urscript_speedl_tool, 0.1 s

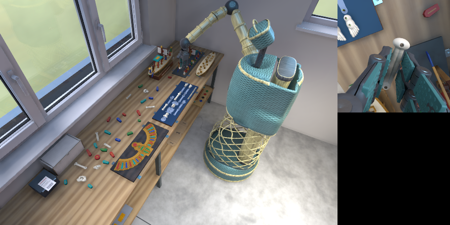R 148 1207 1709, 0 100 0, -42 0 91, 19. Base. Camera 1348, 1 73 68, 100 -1 0

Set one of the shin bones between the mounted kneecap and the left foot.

speedl(in_tool([0.104, -0.171, 0.072, -0.02, 0.02, -0.69]), a=5)
rq_move(225)
set_base([0.000, 0.000, 0.00])
